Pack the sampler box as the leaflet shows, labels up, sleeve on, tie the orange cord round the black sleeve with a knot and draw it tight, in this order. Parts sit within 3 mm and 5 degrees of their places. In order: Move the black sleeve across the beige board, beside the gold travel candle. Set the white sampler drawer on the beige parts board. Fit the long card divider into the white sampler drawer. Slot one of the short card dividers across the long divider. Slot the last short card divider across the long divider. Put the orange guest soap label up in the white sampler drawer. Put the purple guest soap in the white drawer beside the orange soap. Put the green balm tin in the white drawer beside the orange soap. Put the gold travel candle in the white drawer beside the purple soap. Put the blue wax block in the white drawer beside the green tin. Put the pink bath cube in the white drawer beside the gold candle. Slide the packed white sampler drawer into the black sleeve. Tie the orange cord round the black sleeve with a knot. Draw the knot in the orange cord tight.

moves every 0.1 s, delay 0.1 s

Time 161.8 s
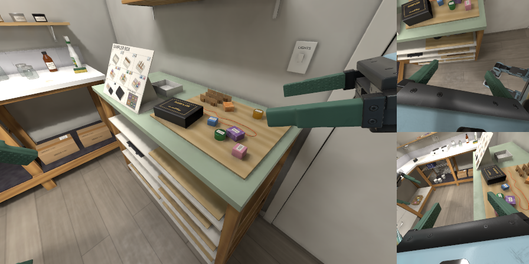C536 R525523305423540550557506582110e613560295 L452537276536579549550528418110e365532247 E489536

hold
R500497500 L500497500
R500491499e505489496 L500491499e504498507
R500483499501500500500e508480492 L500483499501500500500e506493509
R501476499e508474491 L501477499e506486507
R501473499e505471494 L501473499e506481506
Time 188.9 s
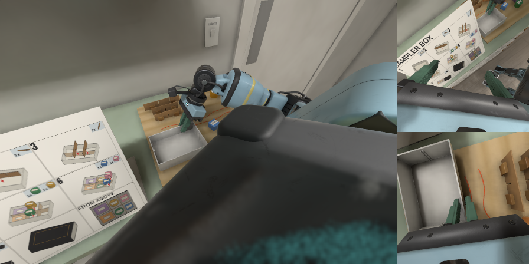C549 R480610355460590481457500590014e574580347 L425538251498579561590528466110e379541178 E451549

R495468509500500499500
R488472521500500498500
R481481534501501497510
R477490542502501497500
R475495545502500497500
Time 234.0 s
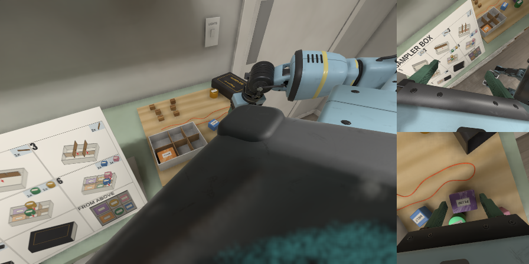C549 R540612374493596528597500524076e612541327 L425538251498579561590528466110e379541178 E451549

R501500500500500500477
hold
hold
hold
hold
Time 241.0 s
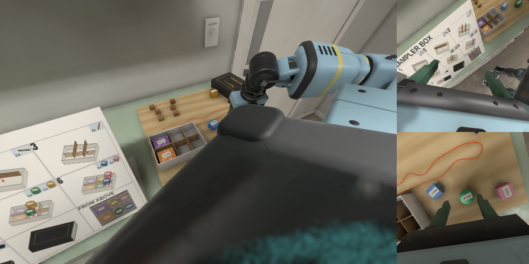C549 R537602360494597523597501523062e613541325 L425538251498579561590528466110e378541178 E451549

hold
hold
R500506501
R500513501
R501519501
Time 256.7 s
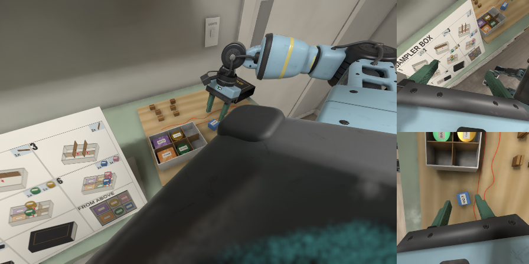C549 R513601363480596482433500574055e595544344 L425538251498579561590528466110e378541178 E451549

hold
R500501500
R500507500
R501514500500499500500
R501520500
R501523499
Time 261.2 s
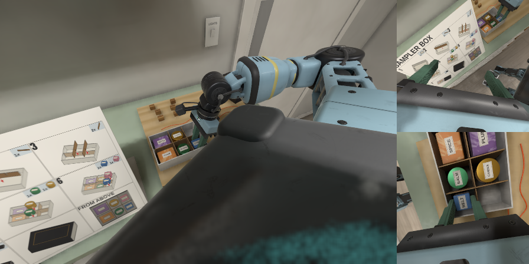C549 R496611336477596487457502590036e585548351 L425537251498579561590528466110e379541178 E451549

R500501500500500500510
R500501500500500499503
hold
R500499500
R499496500
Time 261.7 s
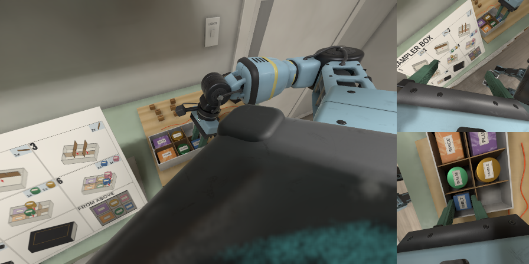C549 R496611336478597487457502590039e584548351 L425538251498579561590528466110e379541178 E451549

R499493500
R500491500
R501490500
R500491500
R500493500
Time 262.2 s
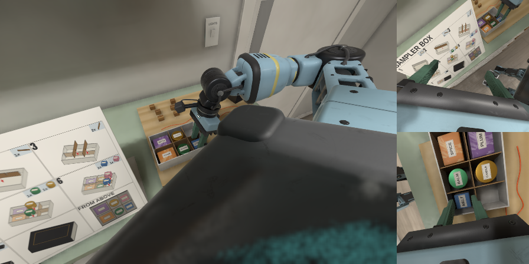C549 R496607336478597487457502590039e585547351 L425537251498579561590528466110e379541178 E451549

R500495500
hold
hold
hold
R501493501500501501500
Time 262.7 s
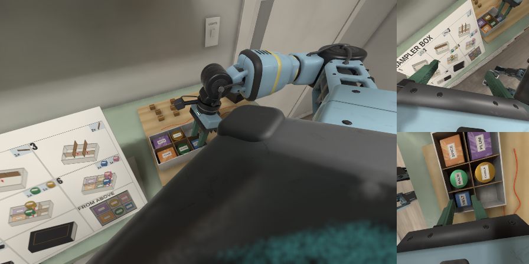C549 R496605336478597487457502590039e585547351 L425538251498579561590528466110e379541178 E451549

R504486504500503501500
R514482512500510500500
R525483521500519500500
R534486528500526500500
R542491530500530500516
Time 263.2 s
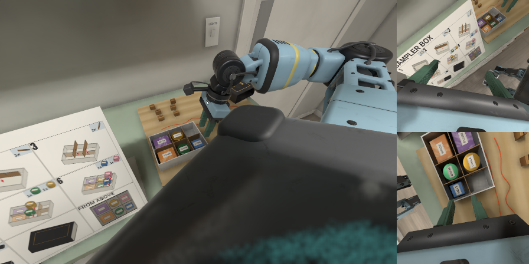C549 R506597344474596494482502598039e597544343 L425538251498579561590528466110e379541178 E451549

R547495527500531500500
R550498522501531500500e538493457
R553500518501532500500e536495453
R554501515500532500500e532495452
R554504513500533500500e527494452
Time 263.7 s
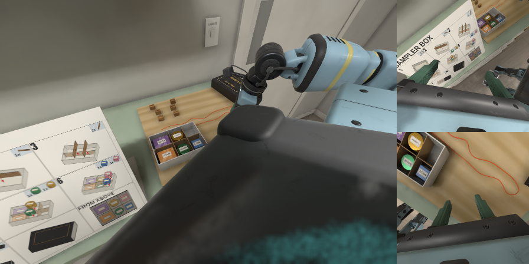C549 R533596356475596510541501591055e617540319 L425538251498579561590528466110e378541178 E451549

R554506513501533500500e521494454
R552508515501532500500e515495461
R549509518500530500500e510497470
R539508515500524500500e505498481
R526505511500517499500e503499490
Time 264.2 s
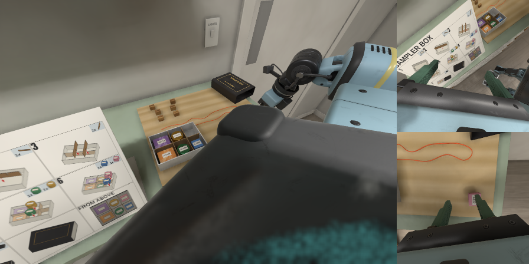C549 R559600364484596522583501555055e624538300 L425538251498579561590528466110e378541178 E451549

R512502506500508499500
R503501501500502500500
R500500500
hold
R500501500
R500506500
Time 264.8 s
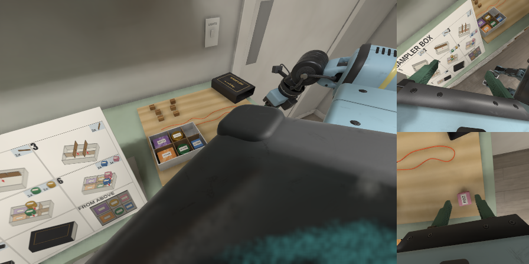C549 R563601365486596524587501549055e625538299 L425538251498579561590528466110e378541178 E451549

R500512499
R501518499501500499500
R501521500
R500518500
R500511500
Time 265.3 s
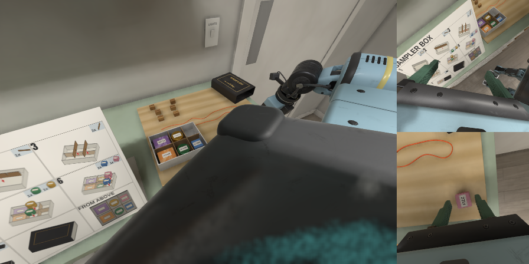C549 R563609365487596524587500549055e624538300 L425538251498579561590528466110e378541178 E451549

R500505500
hold
hold
R500500500500500500477
hold
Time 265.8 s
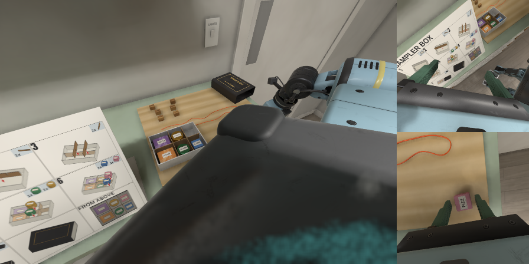C549 R563611365487596525587500549051e624538301 L425538251498579561590528466110e378541178 E451549

hold
hold
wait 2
R500494500
R500487500e501501496
R498476500500499500500e501501496
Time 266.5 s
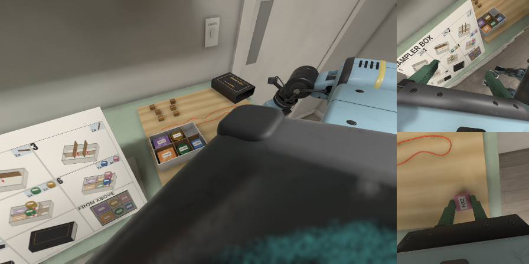C549 R563609365487596524587500549036e624538300 L425538251498579561590528466110e378541178 E451549

R493468501500496500500e500499499
R481469504500489500500e496499513
R467477507499481500500e491501529
R456486509500475500500e486503539
R449493506500472500500e481506544
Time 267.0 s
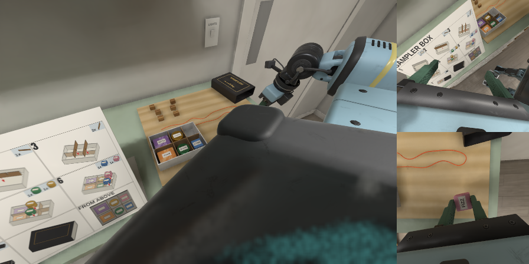C549 R552596367482596521575500566036e621539310 L425538251498579561590528466110e378541178 E451549

R446495501500471500500
R445496496500471500500
R445497492500471501500
R447499488500472501500
R448500484500472500500
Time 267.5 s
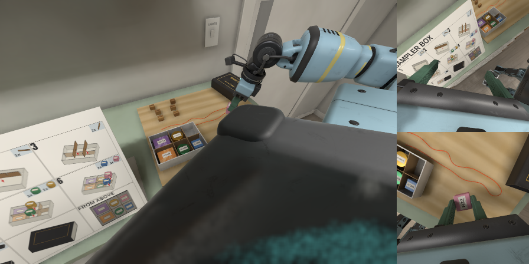C549 R523593366473596508529500596036e607541333 L425538251498579561590528466110e378541178 E451549

R449501480500471500500
R450502477500470500500
R452504476500470500500
R458507477500473501500
R467509479499477501500
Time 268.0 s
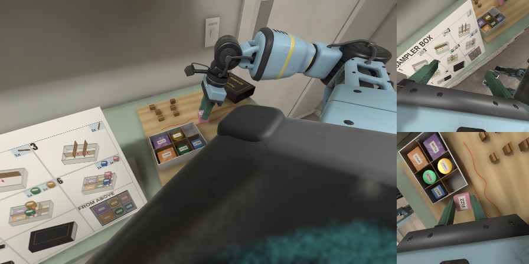C549 R496595355474596493474500597036e585546351 L425538251498579561590528466110e378541178 E451549

R480509487499486500500e479502511
R491508494500494500500
hold
R500502499500499500500
hold
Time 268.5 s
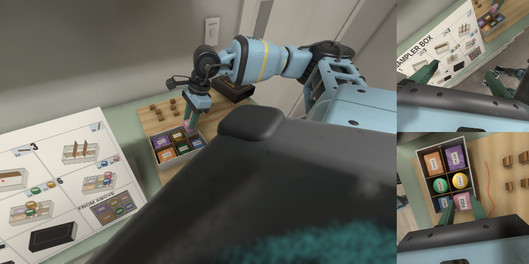C549 R489599350475596487457501590036e579547354 L425538251498579561590528466110e378541178 E451549

hold
R500503501
R500507501500500499500
R499513501
R499517501
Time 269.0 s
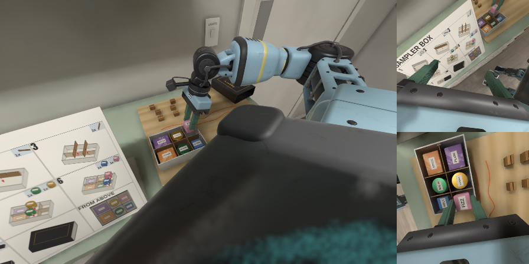C549 R488601350476596487456502590036e578548354 L425538251498579561590528466110e378541178 E451549

R500519501
R500518500
R500514500
R500509500
R500504500
